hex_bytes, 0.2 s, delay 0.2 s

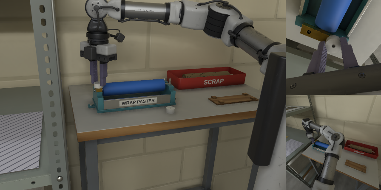R -134 252 788, -2 100 0, 83 1 -56, 26. Camera 350, 1 35 94, 100 -3 0

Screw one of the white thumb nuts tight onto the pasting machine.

7FE7FF8007F87FD84EFFF
